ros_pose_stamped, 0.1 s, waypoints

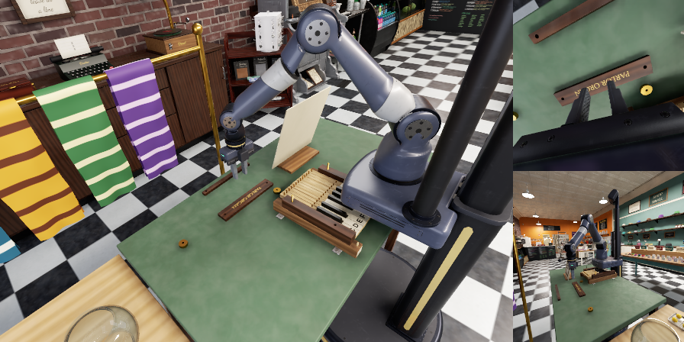R 490 286 109, 0 -1 -100, -13 -99 1, 30. Base. Camera -102 782 712, 56 -55 -61, -73 -68 -6
pose: {position: {x: 0.4896, y: 0.2859, z: 0.1092}, orientation: {x: 0.998, y: -0.064, z: -0.001, w: 0.003}}
gripper: {position: 0.0303}
base: {forward: 0.0000, left: 0.0000, turn_left: 0.000}

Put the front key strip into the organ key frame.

pose: {position: {x: 0.5590, y: 0.2940, z: 0.0998}, orientation: {x: 0.889, y: -0.459, z: -0.001, w: 0.001}}
base: {forward: -0.0002, left: -0.0001, turn_left: 0.000}
